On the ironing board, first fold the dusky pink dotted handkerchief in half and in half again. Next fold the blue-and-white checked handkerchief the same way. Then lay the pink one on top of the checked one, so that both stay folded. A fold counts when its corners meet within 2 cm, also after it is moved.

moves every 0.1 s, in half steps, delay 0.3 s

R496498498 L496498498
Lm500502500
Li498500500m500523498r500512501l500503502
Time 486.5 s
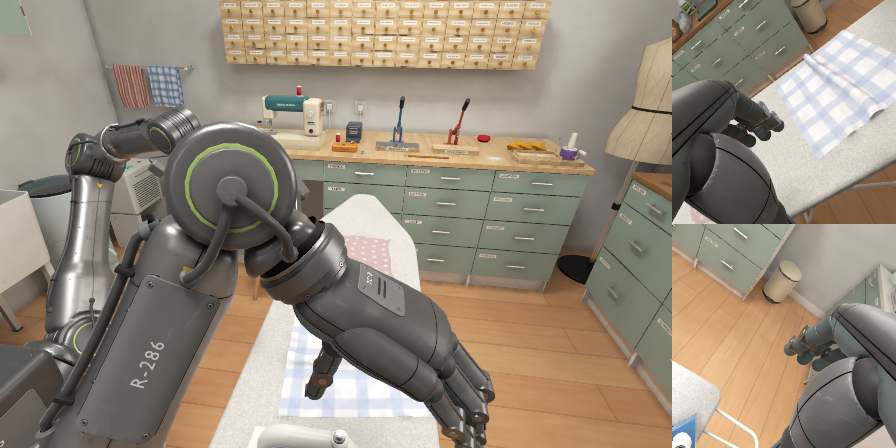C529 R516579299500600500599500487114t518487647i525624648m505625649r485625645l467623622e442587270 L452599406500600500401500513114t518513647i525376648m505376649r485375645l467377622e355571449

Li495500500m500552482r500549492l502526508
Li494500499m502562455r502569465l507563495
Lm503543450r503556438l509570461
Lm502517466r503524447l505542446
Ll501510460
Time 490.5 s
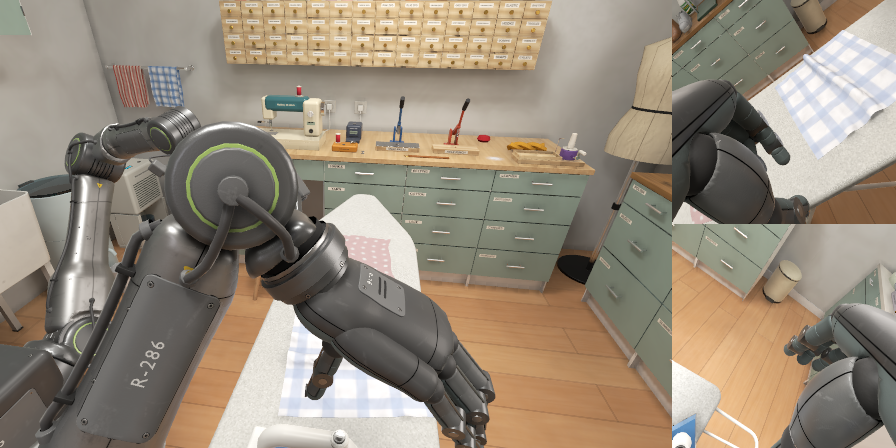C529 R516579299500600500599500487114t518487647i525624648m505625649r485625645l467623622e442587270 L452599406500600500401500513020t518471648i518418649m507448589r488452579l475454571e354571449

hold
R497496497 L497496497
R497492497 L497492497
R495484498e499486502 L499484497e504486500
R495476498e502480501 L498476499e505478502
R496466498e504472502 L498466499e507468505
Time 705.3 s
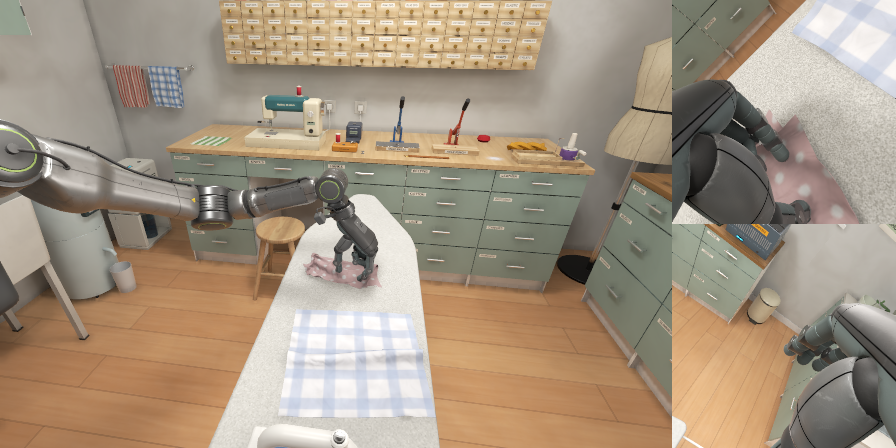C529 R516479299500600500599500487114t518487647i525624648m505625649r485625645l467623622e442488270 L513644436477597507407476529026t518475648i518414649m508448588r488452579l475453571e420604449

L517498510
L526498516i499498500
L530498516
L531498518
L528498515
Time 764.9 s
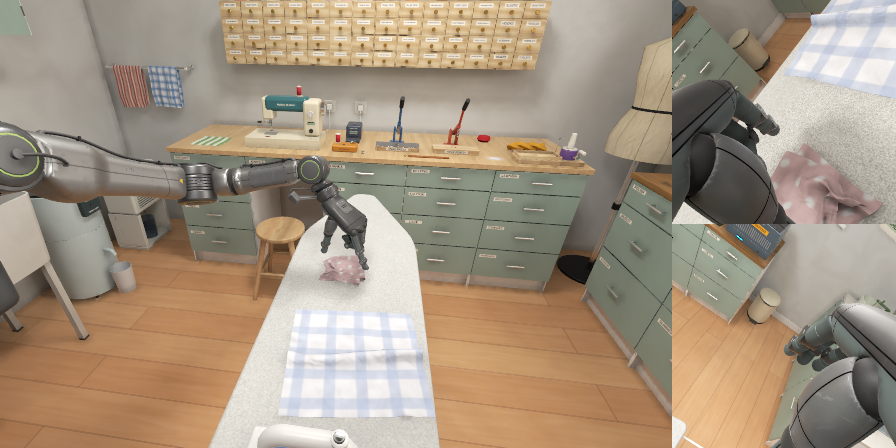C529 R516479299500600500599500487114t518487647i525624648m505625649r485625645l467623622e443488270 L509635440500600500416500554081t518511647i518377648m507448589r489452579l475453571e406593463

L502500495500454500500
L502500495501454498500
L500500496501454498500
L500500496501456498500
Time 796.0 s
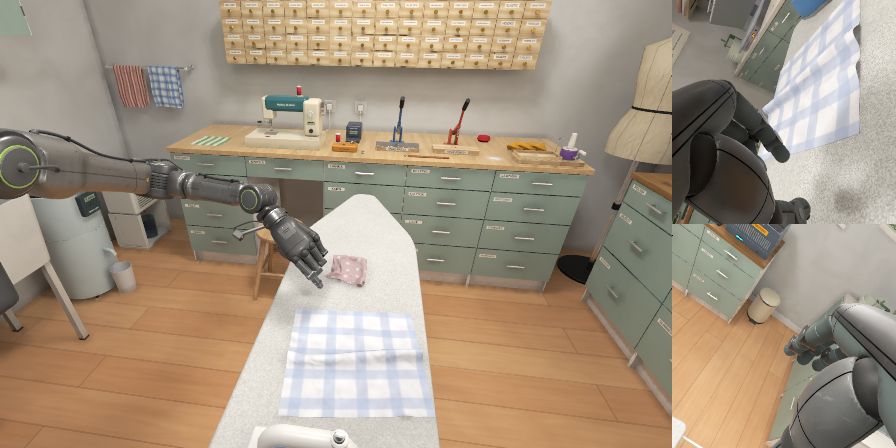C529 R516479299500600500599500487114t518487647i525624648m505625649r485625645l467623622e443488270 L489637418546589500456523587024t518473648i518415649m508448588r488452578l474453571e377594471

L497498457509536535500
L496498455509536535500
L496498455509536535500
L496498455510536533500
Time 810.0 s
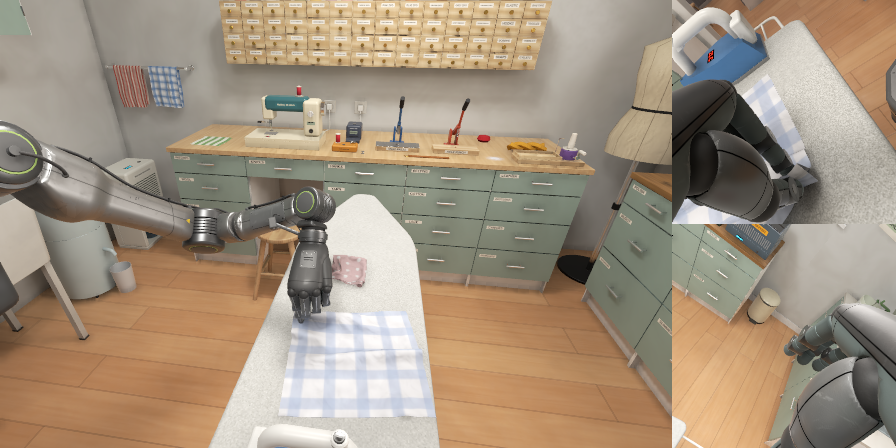C529 R516479299500600500599500487114t518487647i525624648m505625649r485625645l467623622e443488270 L485641391500600499506501600000t518455648i521438650m508448579r489452571l475452564e416616440

Lm500499498r499499498
L497496497r500498499l500499499
L497482483501498498500r500498499
L495466467502496495500
L494452449503496493500
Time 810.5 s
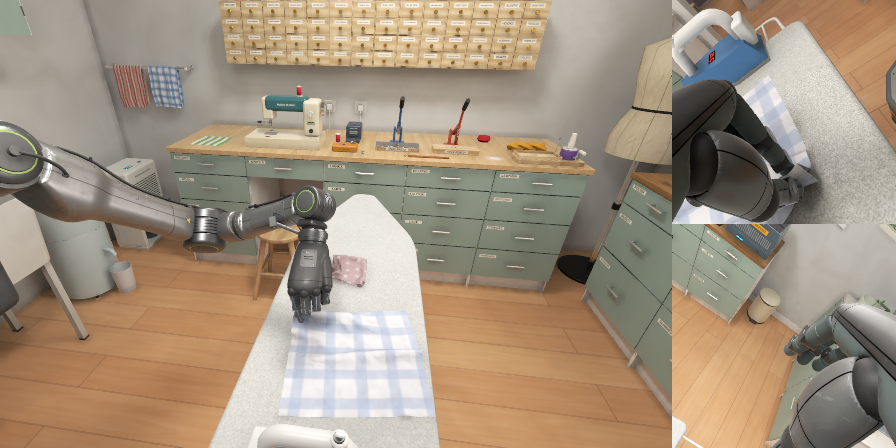C529 R516479299500600500599500487114t518487647i525624648m505625649r485625645l467623622e443488270 L485640391500600499506501600000t518455648i521438650m508447575r488451567l474451561e417616440

L492450435504494491500
L491456422506494492500
L491468413506494492500
L491482406506494492500
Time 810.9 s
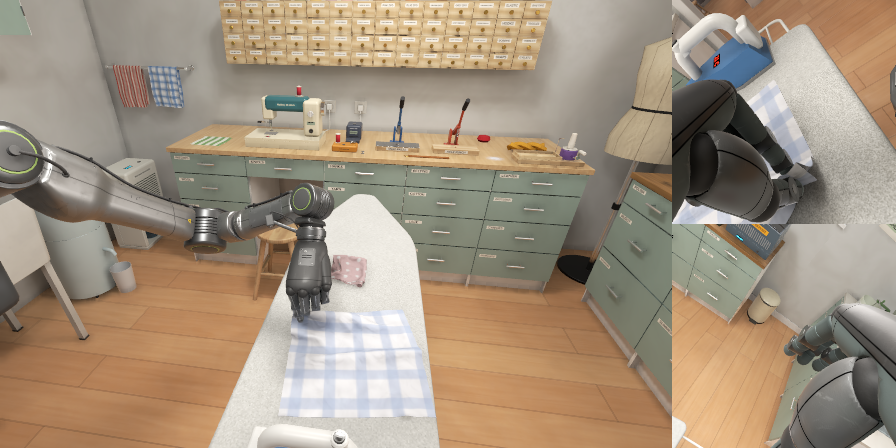C529 R516479299500600500599500487114t518487647i525624648m505625649r485625645l467623622e443488270 L485637388502600500504500600000t518455648i521438650m508447574r488449567l474450561e418616439

L490494404504494491500
L491510406504492491500
L491520413503492493500
L493530422503494493500
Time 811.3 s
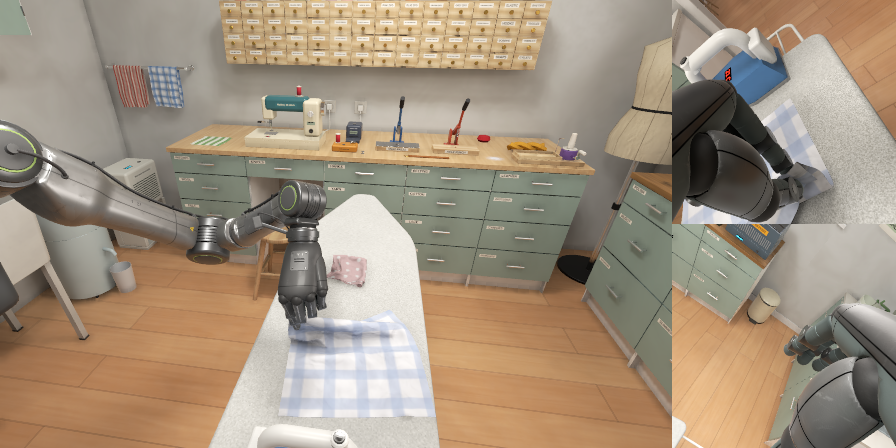C529 R516479299500600500599500487114t518487647i525624648m505625649r485625645l467623622e443488270 L484631376506600504501496600000t518455648i521438650m508447574r488449567l474450561e422620431

L495534432502494495500
L496538446
L497538457
L497538468
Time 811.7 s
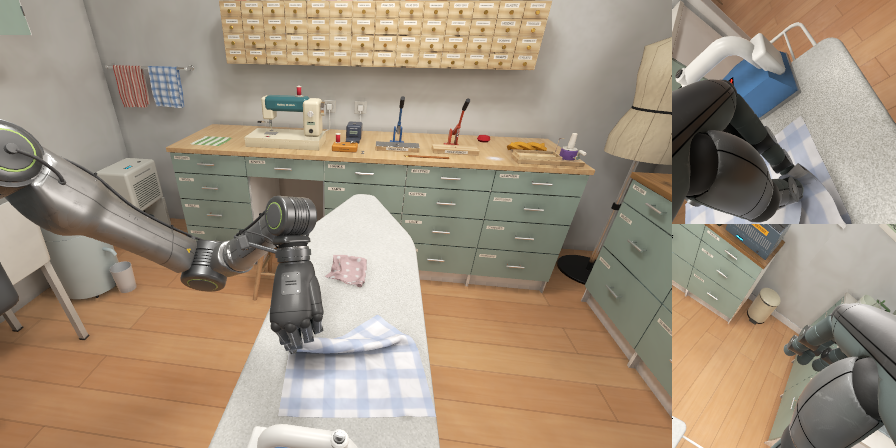C529 R516479299500600500599500487114t518487647i525624648m505625649r485625645l467623622e442488270 L483634362510599506497494600000t518455648i521438650m508447574r488449567l474450561e423629416

L498536475501500498500
L497526481
hold
hold
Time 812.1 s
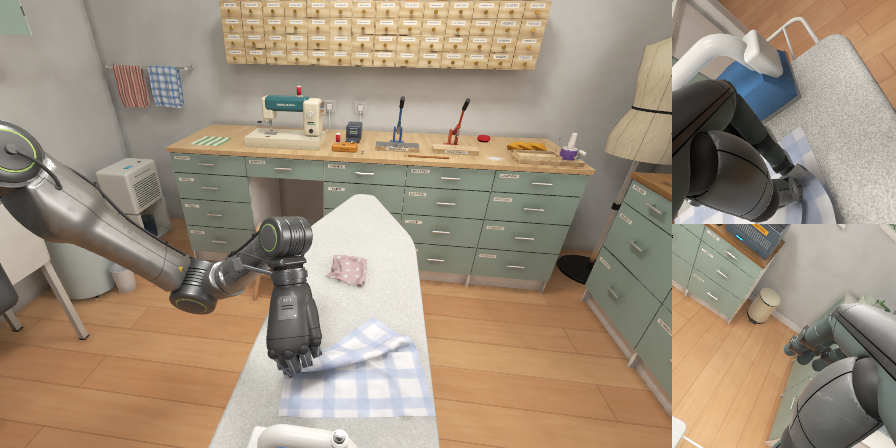C529 R516479299500600500599500487114t518487647i525624648m505625649r485625645l467623622e442487270 L483640355511599507495494600000t518455648i521438650m508447574r488449567l474450561e421635405

hold
hold
L497498497t501485495i502516494
L498498495t500494497i500507497m500501503r500501502l501501502
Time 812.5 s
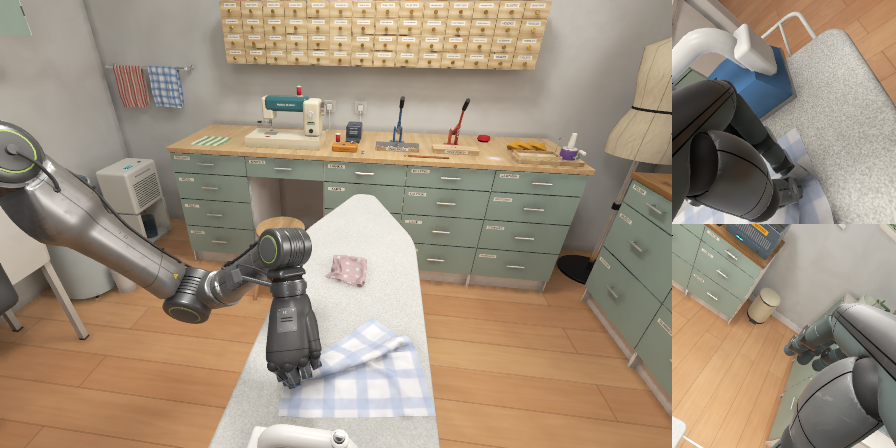C529 R516479299500600500599500487114t518487647i525624648m505625649r485625645l467623622e442487270 L483644352512599507495493600000t518455648i521438650m508447574r488449567l474450561e419637401

L498498490t500510499i498488500m500501507r500501505l501501504
L498496490t500521500i498477501m500501512r500504508l501504507
L499496488t500522501i498475500r500502509l501502507
L498494490i499484499m499500506l500501505
L499474493t500504500i500494499r500500503l500500502
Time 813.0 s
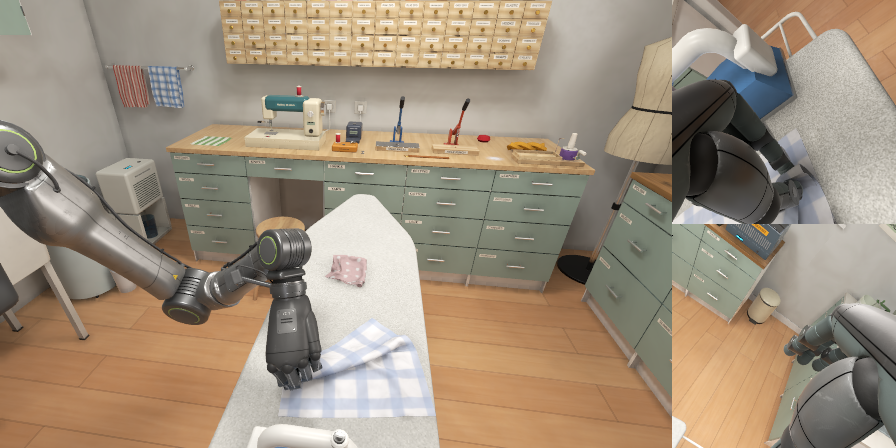C529 R516479299500600500599500487114t518487647i525624648m505625649r485625645l467623622e442488270 L483644352512599507495493600001t518459647i519433649m508448580r488450571l474452564e419637401

L501454498t500501500r500500501l500500502
L514444513500494500500
L530452531499486502500
L558470556496476505500
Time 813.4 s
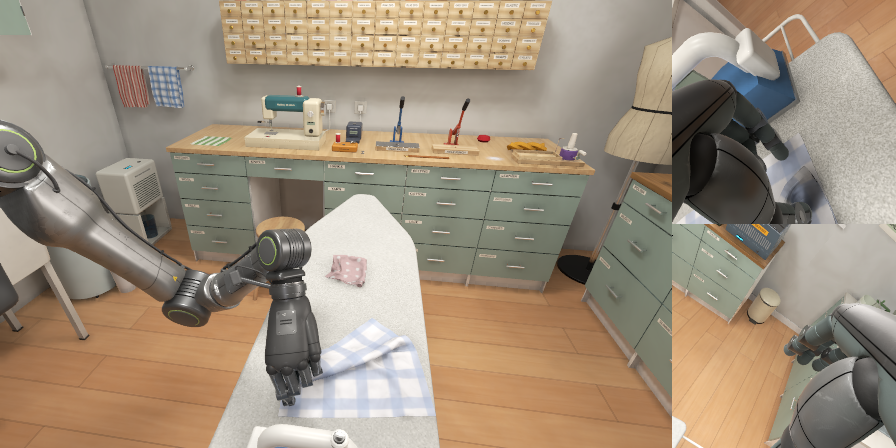C529 R516479299500600500599500487114t518487647i525624648m505625649r485625645l467623622e442488270 L484642351512599507495493600029t518477648i518412649m507448588r488452578l474454570e420637399

L583484578494468504500
L602494596493462506500
L610498603494458504500
L611498606494456504500
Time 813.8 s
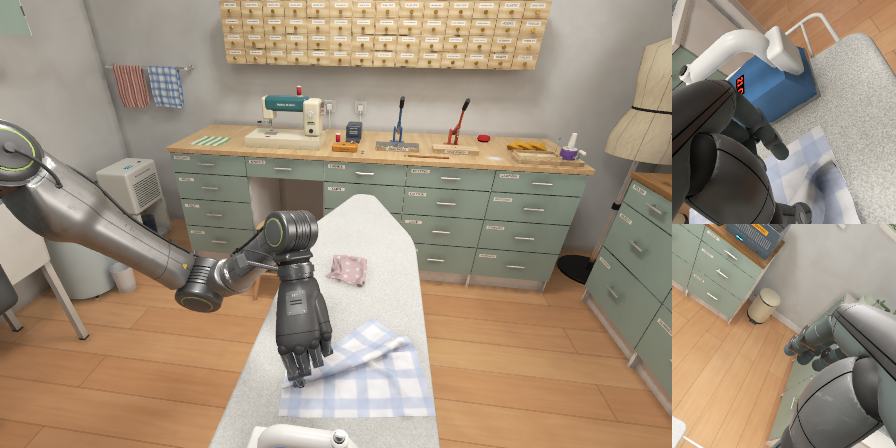C529 R516479299500600500599500487114t518487647i525624648m505625649r485625645l467623622e442488270 L489636356510599507488494599029t518477648i518412649m507448588r488452578l474454571e425632405

L611500606494456504500
L611500606494456504500
L611500606494456504500
L611500606495456502500
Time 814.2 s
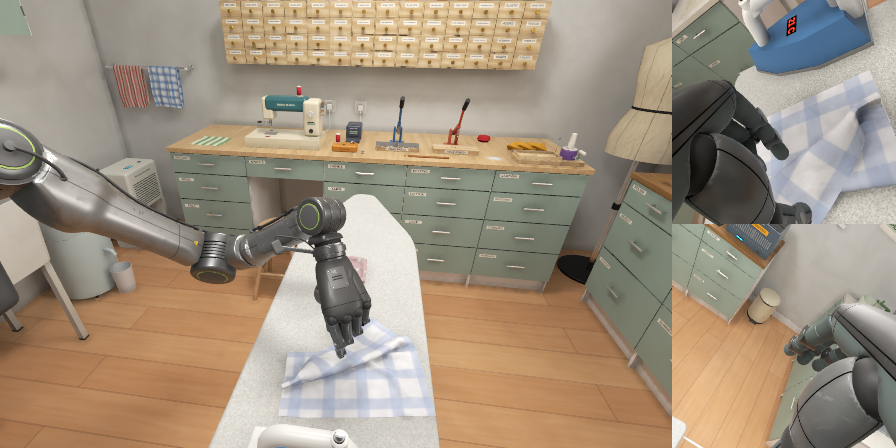C529 R516479299500600500599500487114t518487647i525624648m505625649r485625645l467623622e442488270 L506636372505600505467497594029t518477648i518412649m507448588r488452578l474454571e429622419

L608500602495458502500
L592500589495462502500
L571500571497470501500
L544498544498480499500
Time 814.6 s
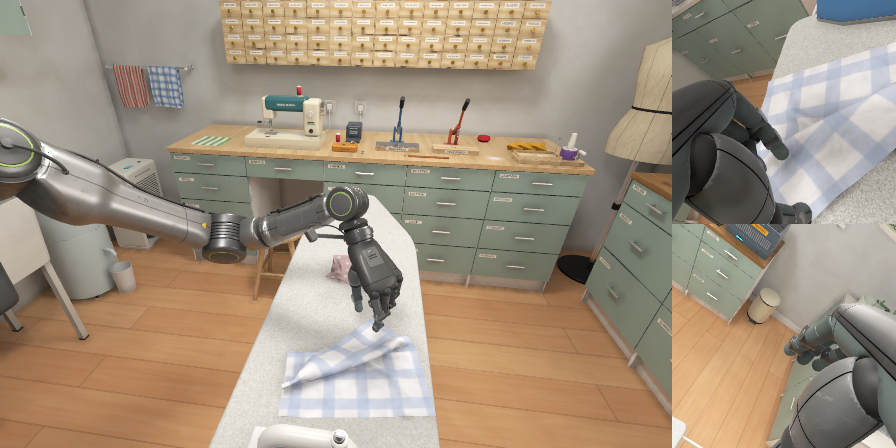C529 R516479299500600500599500487114t518487647i525624648m505625649r485625645l467623622e443488270 L523636388501600502446499584029t518477648i518412649m507448588r488452578l474454571e434613426

L523498523
L508498508
hold
hold
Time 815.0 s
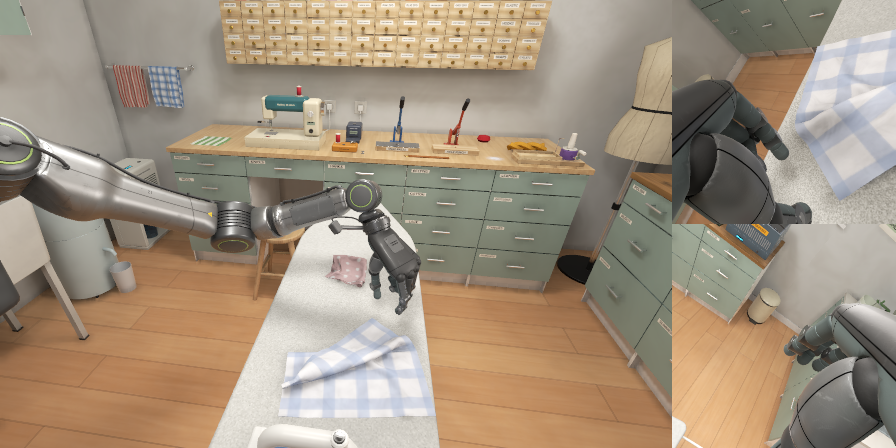C529 R516479299500600500599500487114t518487647i525624648m505625649r485625645l467623622e443488270 L534636399499600499433500575029t518477648i518412649m507448588r488452578l474454571e439606428

hold
L482506486
L469516471
L453526457
L449528453
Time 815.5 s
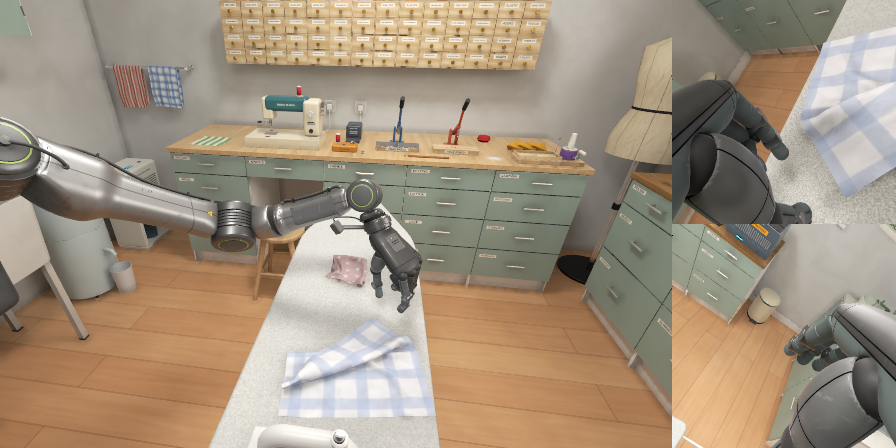C529 R516479299500600500599500487114t518487647i525624648m505625649r485625645l467623622e443488270 L535637400500600500433500574029t518477648i518412649m507448588r488452578l474454571e439605428

L455530458
L467530470
L479530482
L489530491
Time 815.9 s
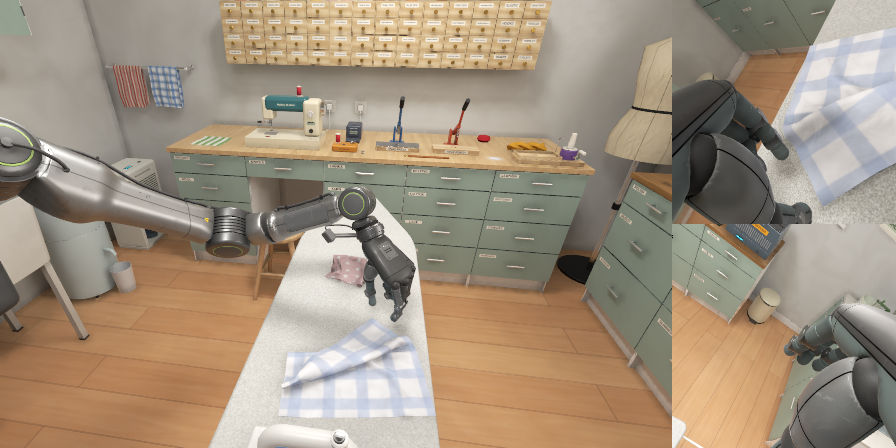C529 R516479299500600500599500487114t518487647i525624648m505625649r485625645l467623622e443488270 L530640395500600500433500574029t518477648i518412649m507448588r488452578l474454571e435611428

L493520495
hold
L498502499
hold
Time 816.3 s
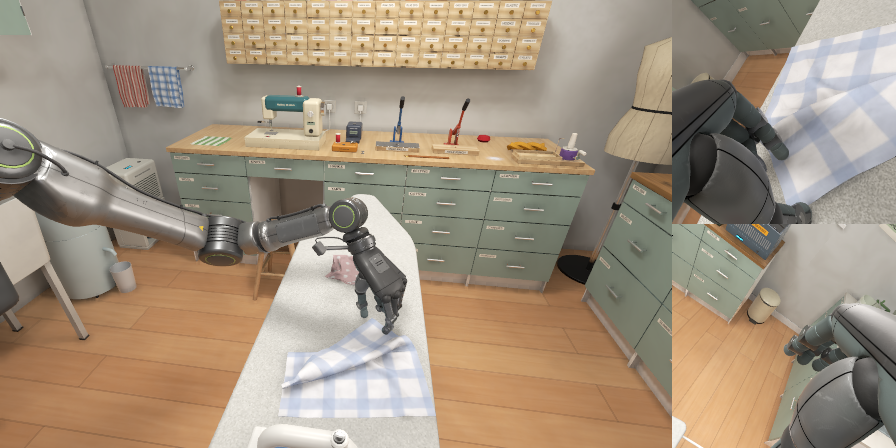C529 R516479299500600500599500487114t518487647i525624648m505625649r485625645l467623622e443488270 L526645391500600500433500574029t518477648i518412649m507448588r488452578l474454571e431615426

Li499499500
hold
Lt500497500i499501500
L499502497t500494500i500505500
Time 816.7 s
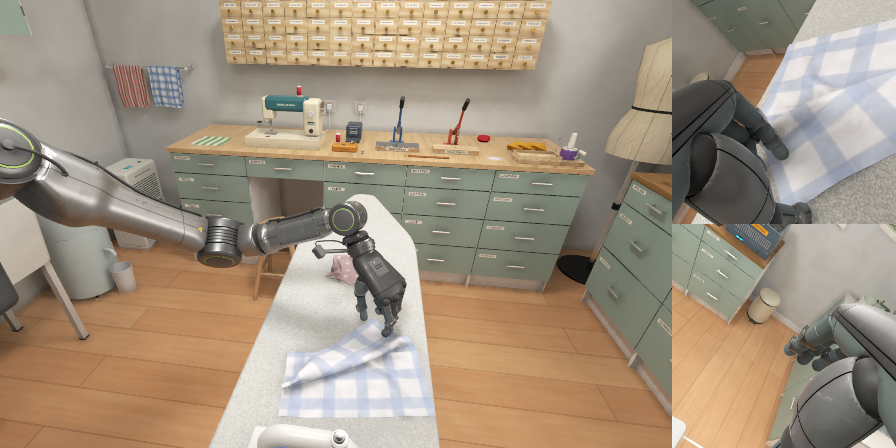C529 R516479299500600500599500487114t518487647i525624648m505625649r485625645l467623622e443488270 L525646391500600500433500574030t518477648i518412649m507448588r488452578l474454571e431616426

L500502496
L502502495t500494500i500505500
L502504495t500495500i500505500
L502504495t500494500i500505500
L502504495t500494500i500506500
L502504495t500493500i500506500
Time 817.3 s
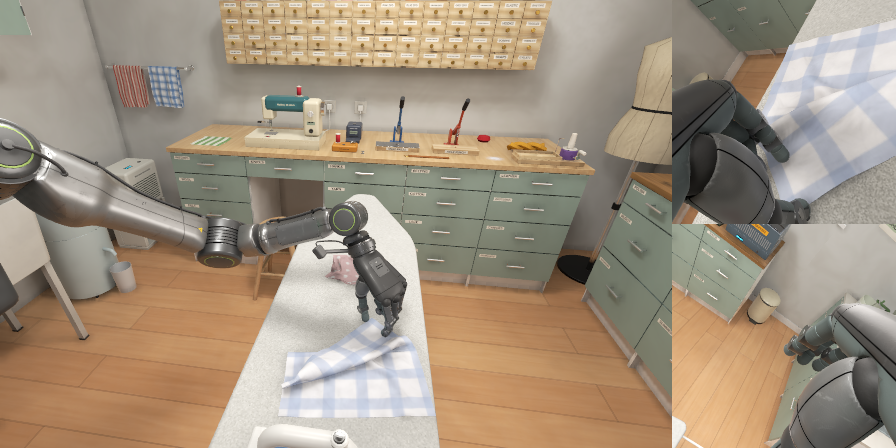C529 R516479299500600500599500487114t518487647i525624648m505625649r485625645l467623622e443488270 L526646391500600500433500574024t518473648i518415649m507448588r488452578l474454571e432616425

L502504495t500493499i500507499
L501504494t500492499i500507499
L501504492i500506500
L502504490i500504500
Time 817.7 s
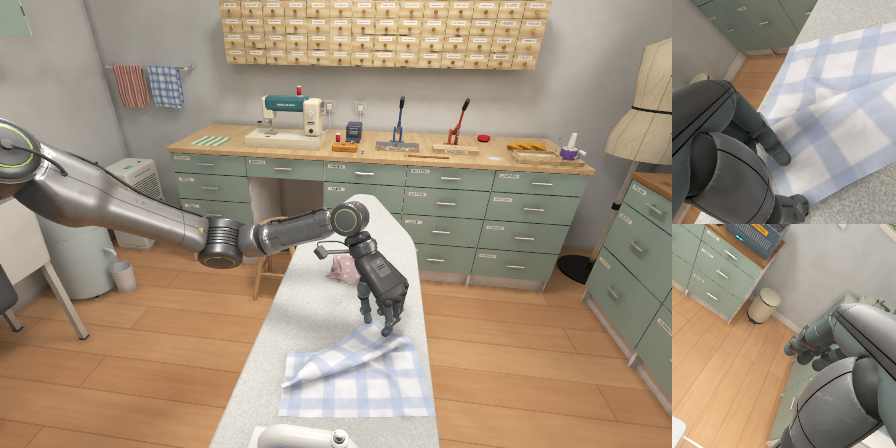C529 R516479299500600500599500487114t518487647i525624648m505625649r485625645l467623622e443488270 L527646390500600500433500574017t518469649i518420650m507448588r488452578l474454571e432616425

L504504491t500494499i500505500
Lt500495500i500505500
L501504494
L501504494t500495500i500504500
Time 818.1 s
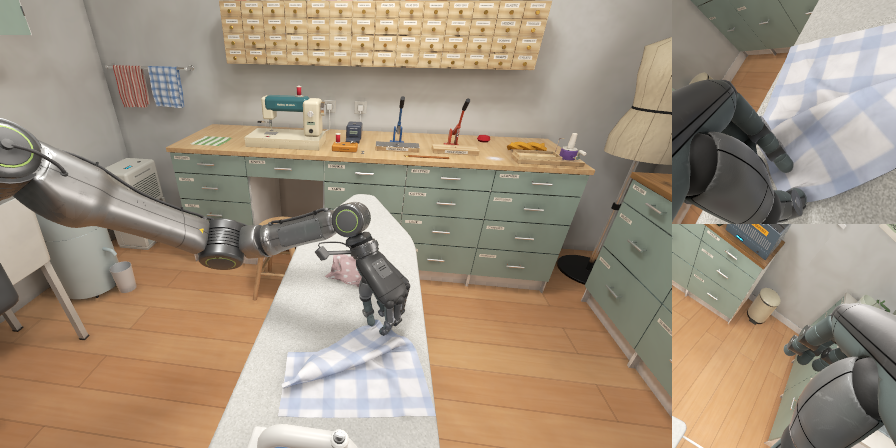C529 R516479299500600500599500487114t518487647i525624648m505625649r485625645l467623622e442488270 L527646389500600500433500574008t518464648i518428649m507448588r488452578l474454571e433616424

L501504494t500494499i500505500
L503504493t501492499i501505500
L503504493i501505500
Lt500495500i501505499
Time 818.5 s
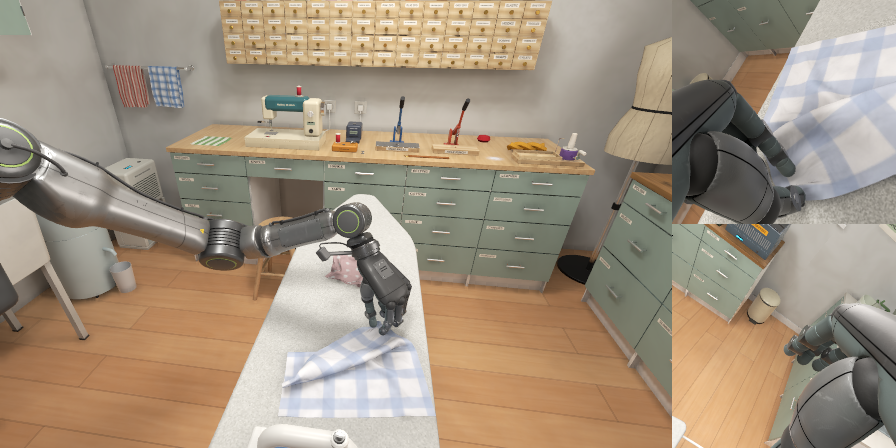C529 R516479299500600500599500487114t518487647i525624648m505625649r485625645l467623622e443488270 L528646389500600500433500574003t517461649i519433649m507448588r488452578l474454571e434616423

Lt500496500i501504499
Lt500494500i500504499
Lt500493499
L499500497t500492499
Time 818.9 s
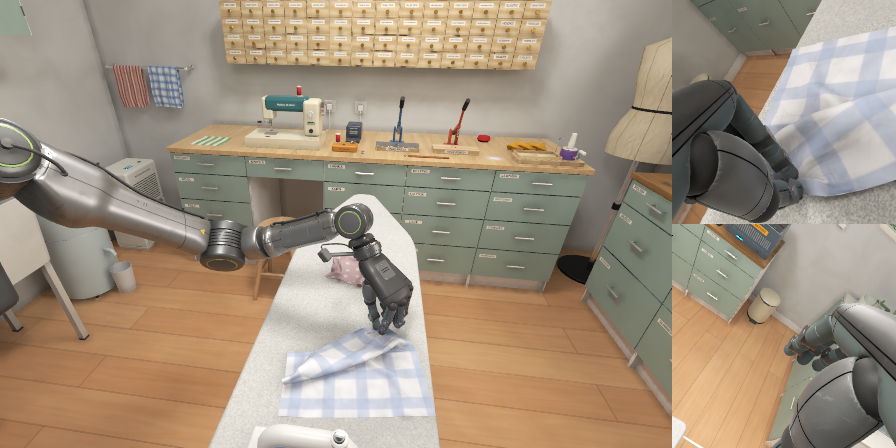C529 R516479299500600500599500487114t518487647i525624648m505625649r485625645l467623622e443488270 L529646388500600500433500574000t518455648i520439649m507448588r488452578l474454571e434616422

L499496497t501493498
L498486495t501487496i501509497m500500498r500500498l501500498
L497474492t502483494i503514495m501500496r500500496l501500497
L496464489t502483494i503515494
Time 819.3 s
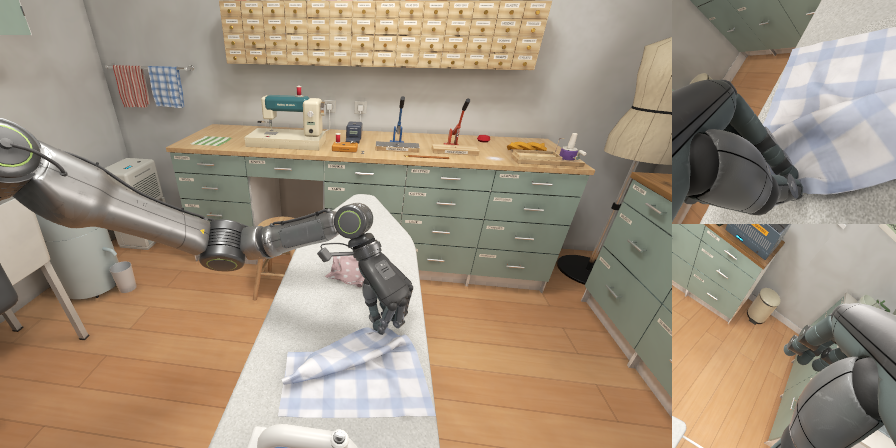C529 R516479299500600500599500487114t518487647i525624648m505625649r485625645l467623622e443488270 L528646388500600500433500574000t517453649i520439649m507448588r488452578l474454571e434616422

L496462489t502483494m500500496r500500496l501499497
L495472491m500500496r500500497l501499497
Lm500500496r500500497l501499497
Lm500500496r500499497l500500497
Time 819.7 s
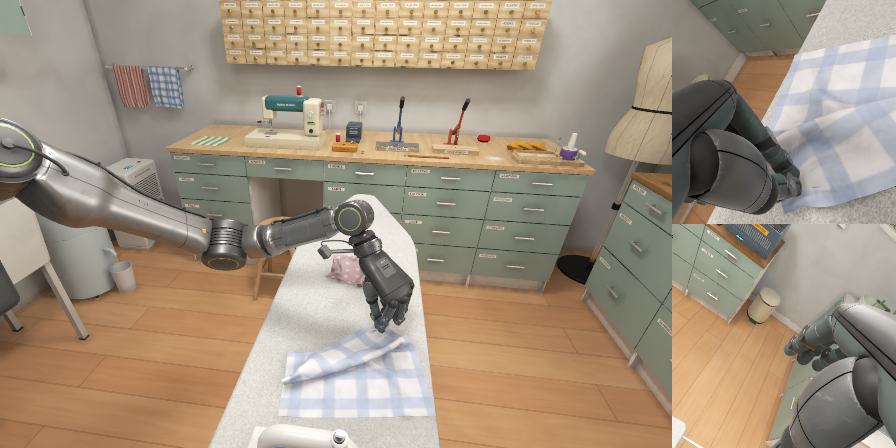C529 R516479299500600500599500487114t518487647i525624648m505625649r485625645l467623622e442488270 L529643387500600500433500574000t518451649i521439649m508448584r488452575l475453568e435615422

L498496499t501488496i500510496m500500496r500499497l500500497
Lm500499497l500499498
Lt501490497i501509497m500499497r499499497l500499498
Lt501496498i501504499m500499499r499498499l500499499
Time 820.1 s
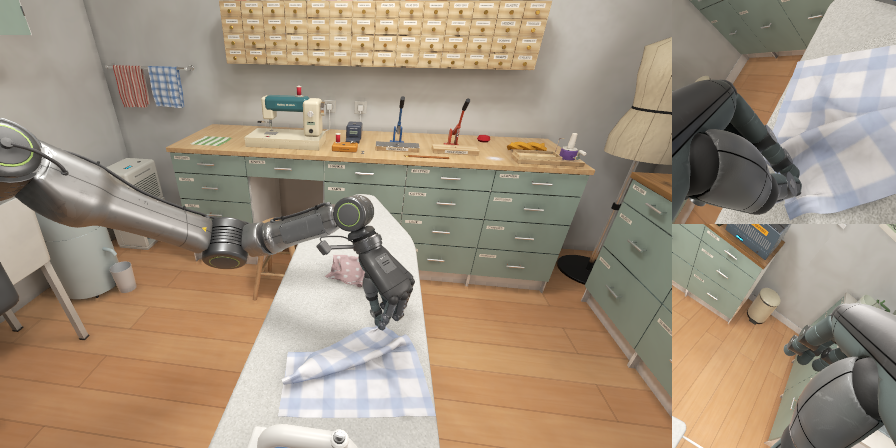C529 R516479299500600500599500487114t518487647i525624648m505625649r485625645l467623622e443488270 L528641386500600500433500574000t518451649i521439649m508448579r489452571l475452564e436614423

Li501503499m500500503r500499501l500500501
Lt501497498m500501505r500500504l501501503
Lt501495498i501504498m500501505l501501503
Lt501498499i500502500
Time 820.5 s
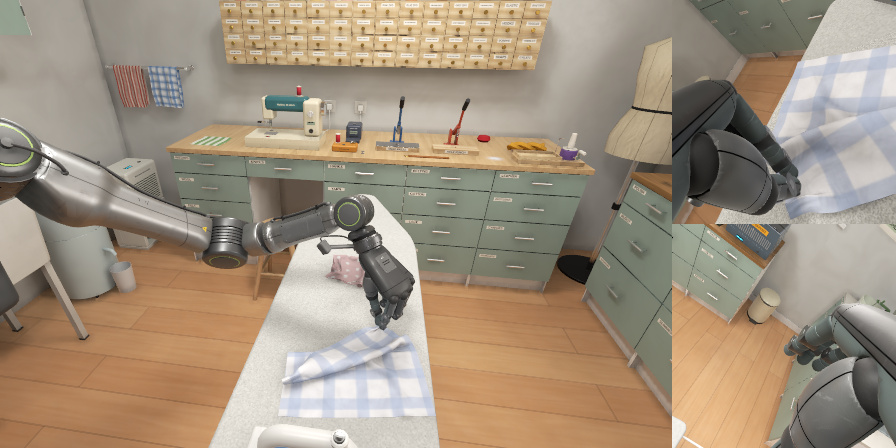C529 R516479299500600500599500487114t518487647i525624648m505625649r485625645l467623622e443488270 L528640386500600500433500574000t517451648i520438650m508447576r488450568l474451562e436614423

L496498498t500508500i499492501m500500504r500500502l500500502
L496500500502502501500t500519501i498483501m500500506r500502504l500501505
Lt500521500i498479500m500500506r500502504l500501505
L497502501t500514500i498484500m500500503r500501504l501501503
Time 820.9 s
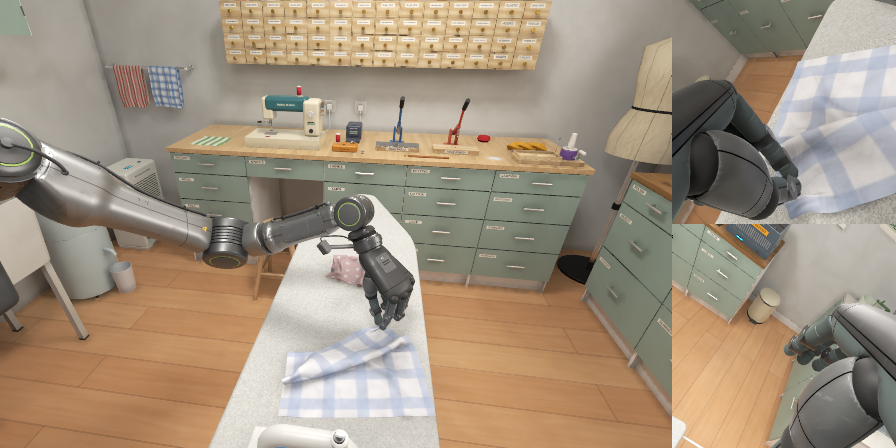C529 R516479299500600500599500487114t518487647i525624648m505625649r485625645l467623622e443488270 L528640386500600500433500574000t517452648i520437650m508448582r488451572l475452565e436614423

L497502501i499493499m500500501
L497502501500502500500r500499502l500500501
L497502503t501500500
L497500503502502501500i500499500
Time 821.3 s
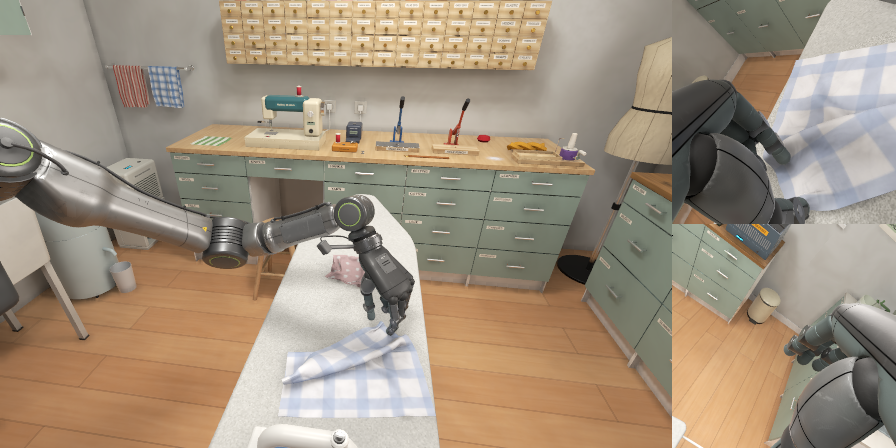C529 R516479299500600500599500487114t518487647i525624648m505625649r485625645l467623622e443488270 L528641387499600500433499575023t517473648i518416650m508448588r488453577l475454570e436614423

L497500503502502501500t500499500
L497500501
L498502499
L498502499500502500500
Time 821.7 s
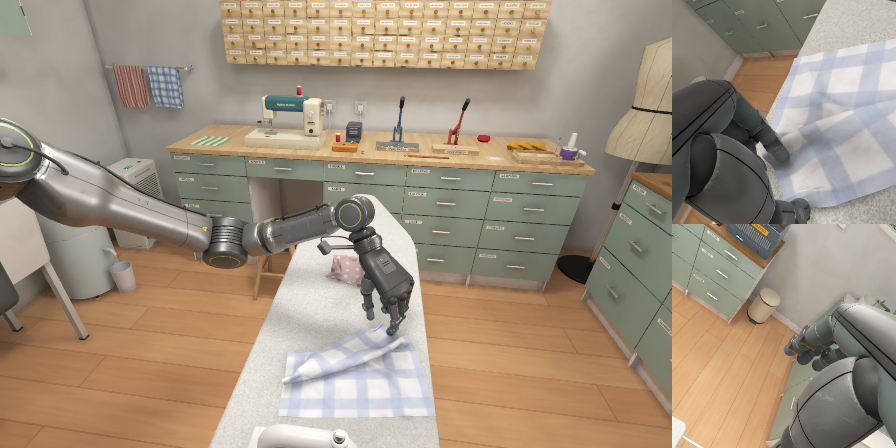C529 R516479299500600500599500487114t518487647i525624648m505625649r485625645l467623622e443488270 L528642387499600501434499575024t518473648i518415649m508448588r488452579l474454571e436614423

L497502501
L496502500
L496504500
L496506500
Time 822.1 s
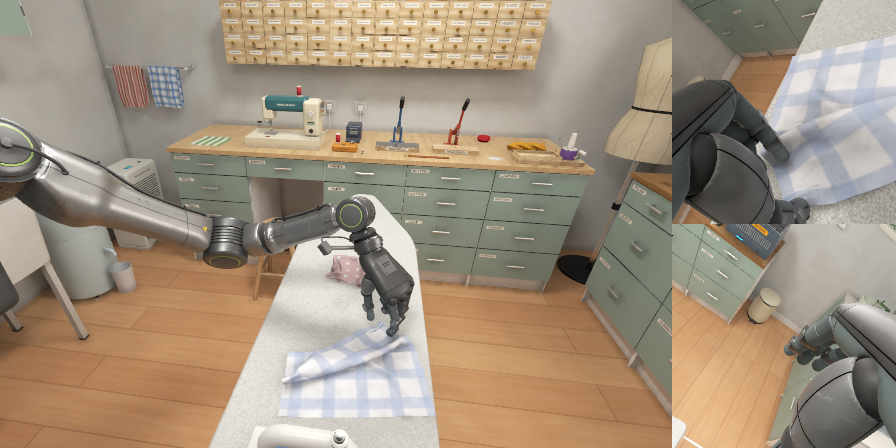C529 R516479299500600500599500487114t518487647i525624648m505625649r485625645l467623622e443488270 L528642388499600501435499576024t518473648i518415649m508448588r488452579l474454571e436614423

L498506499
L498506499
L498506499
L496508498
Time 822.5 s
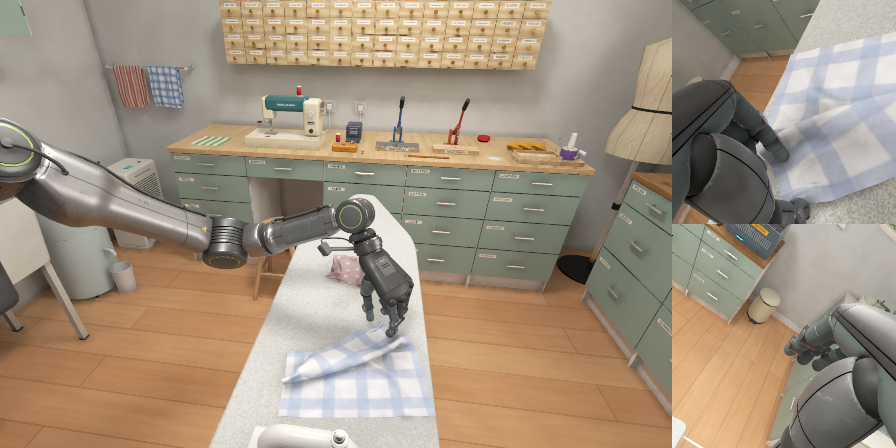C529 R516479299500600500599500487114t518487647i525624648m505625649r485625645l467623622e443488270 L528643388499600501435499576024t518473648i518415649m508448588r488452579l474454571e435614423

L496508498
L496508498
L498506499
L498504499
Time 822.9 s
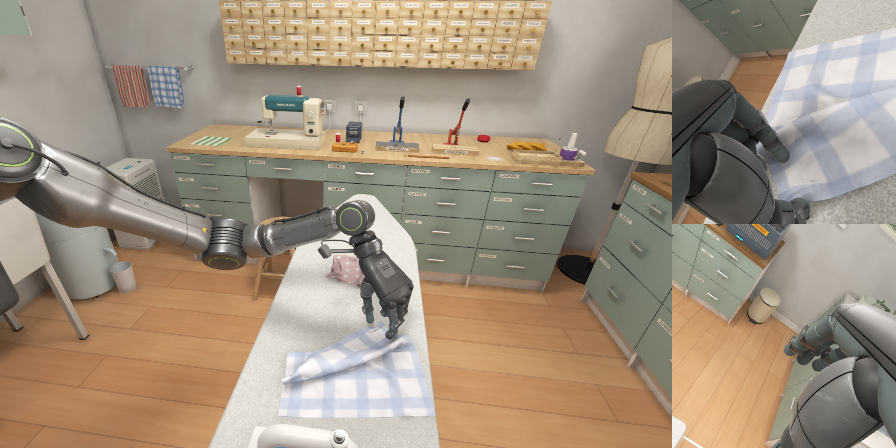C529 R516479299500600500599500487114t518487647i525624648m505625649r485625645l467623622e443488270 L528645388499600501435499576024t518473648i518415649m508448588r488452579l474454571e435615422

Li500501500
hold
hold
Li500502500
hold
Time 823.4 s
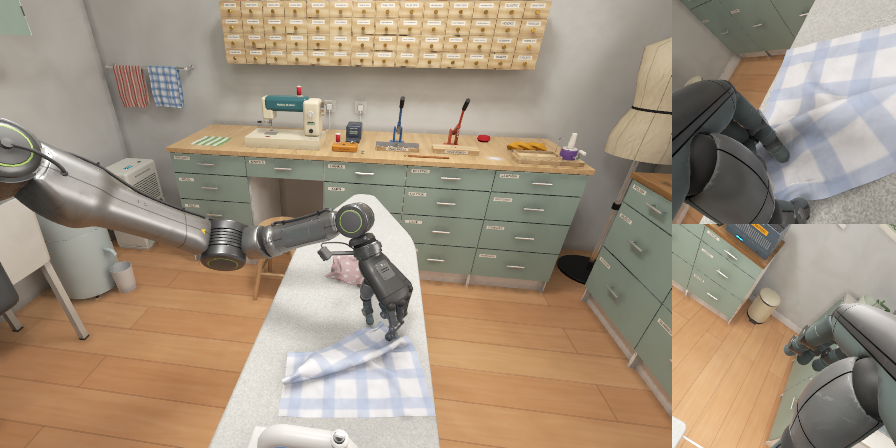C529 R516479299500600500599500487114t518487647i525624648m505625649r485625645l467623622e443488270 L528646388499600501435499576024t518473648i518415649m508448588r488452579l474454571e435615422

L498502499t500497500i500504500
L499504497501500498500t500495500i500506500
Lt500495500i500506500
L499504497t500496500i500507499
L499504497t500496500i500507499
L501504498t500496500i500507499
L502504496t500496500
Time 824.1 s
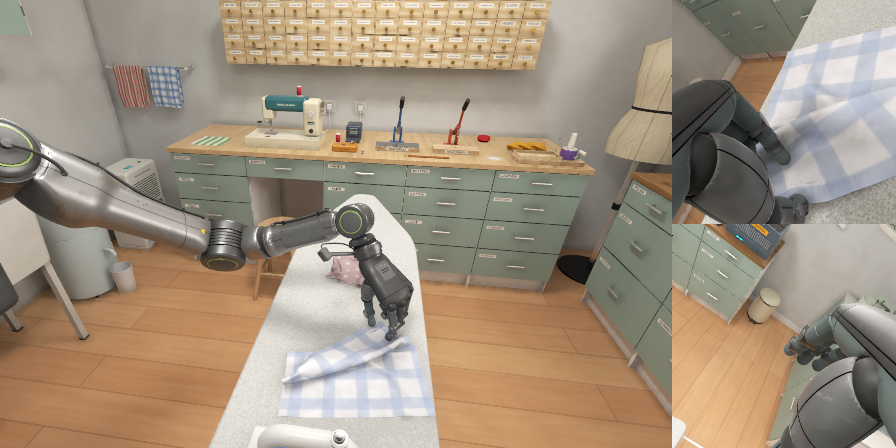C529 R516479299500600500599500487114t518487647i525624648m505625649r485625645l467623622e443488270 L528646387500600500435500576018t518469648i518419650m508448588r488452579l474454571e435615422

Lt500496500i501506500
L500504496t500496500
L500504496t500495500i501505500
L500506496t500496500i501506500
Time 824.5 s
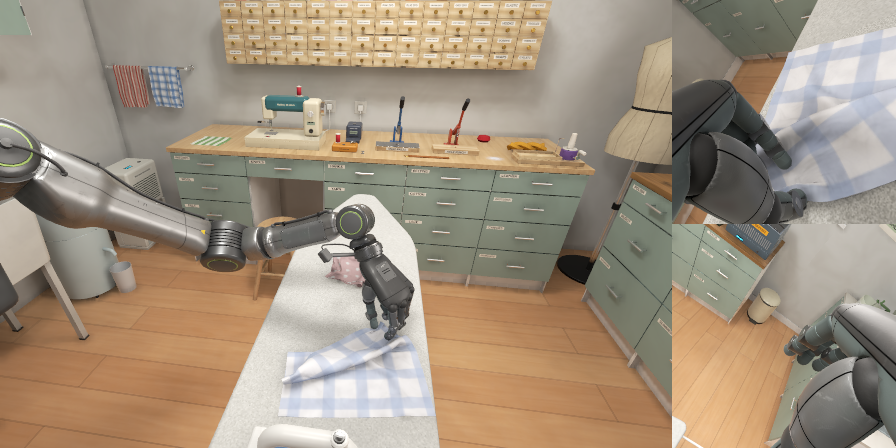C529 R516479299500600500599500487114t518487647i525624648m505625649r485625645l467623622e442488270 L529646387500600500435500576011t518464648i518424649m508448588r488452579l474454571e435616421

L500506496t500495500i501506500
L498506495t500495500i501507500
L497506497t500495500i501508500
L497506497t500495500i501508499
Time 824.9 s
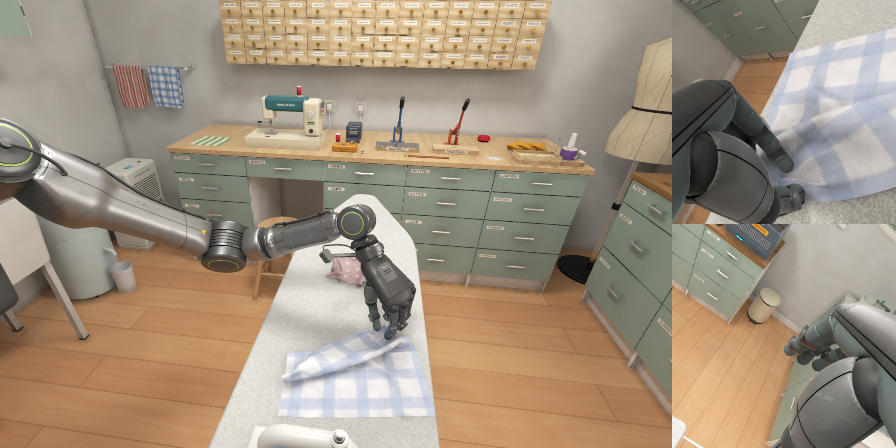C529 R516479299500600500599500487114t518487647i525624648m505625649r485625645l467623622e442488270 L530646386501600500435500576003t518459648i519428650m508448588r488452579l474454571e436615421

Lt499495500i501509498
Lt499495500i501509498
Lt500494500
L496502498t501495499
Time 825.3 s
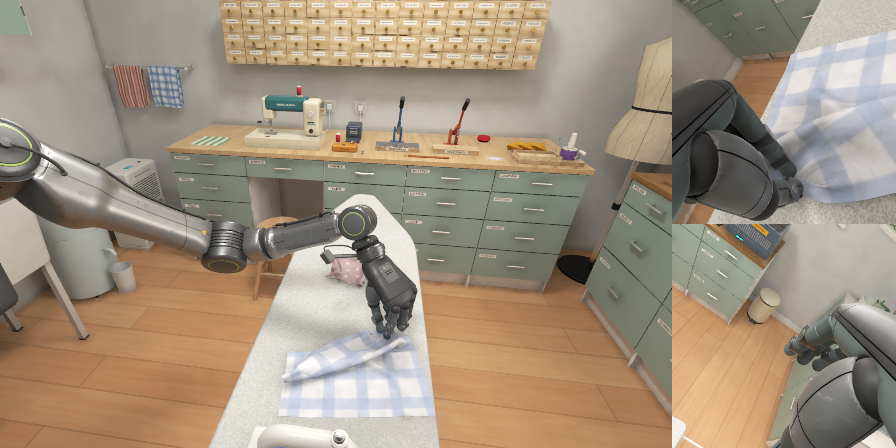C529 R516479299500600500599500487114t518487647i525624648m505625649r485625645l467623622e443488270 L530646386501600500435500576000t518453648i519434651m508448588r488452579l474454571e436615420

L496498498t501490496i502510496m500500498r500500497l501500498
L496490498t502485494i503516494m500500496l501499497
L497480497i503516494r500500496
L496468494m500500496r500500497l501499497
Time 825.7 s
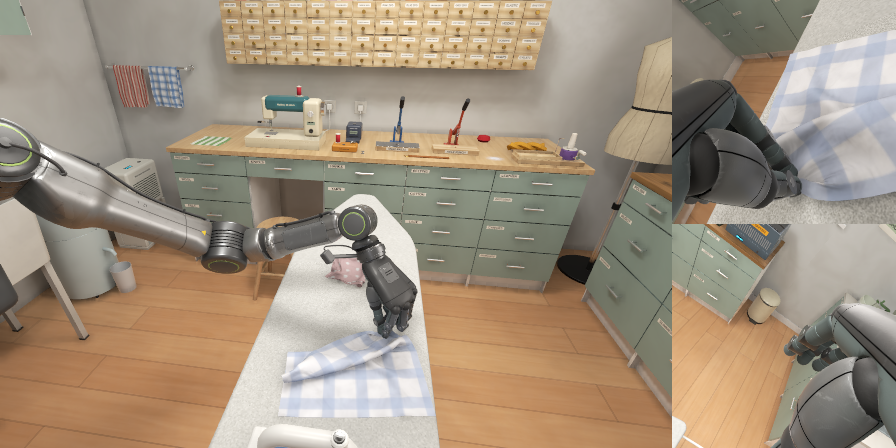C529 R516479299500600500599500487114t518487647i525624648m505625649r485625645l467623622e442488270 L530646386500600501435500576000t518450649i519437650m508448588r488452579l474454571e436615420

L495462491m500500496r500500497l501500497
L495466491i502516494m500500496r500500497l500500497
Lm500500496r500499497l500500497
Lm500500496r500499497l500499497
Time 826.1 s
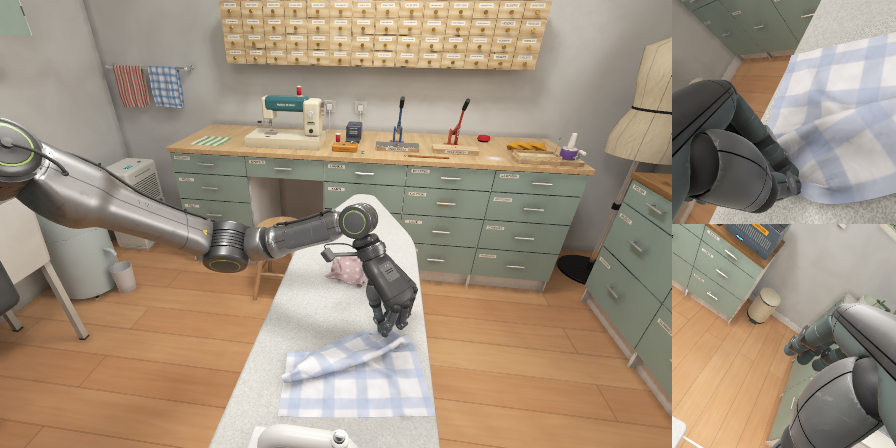C529 R516479299500600500599500487114t518487647i525624648m505625649r485625645l467623622e442488270 L530644386500600501435499576000t518450648i521438650m508448584r488452574l475452568e437615420

Lm500500497r500499497l500499497
Lt501491497i501509497m500499499r499499498
L498496499m500499501r499499500l500500501
Lt501493498i500507498l500500501
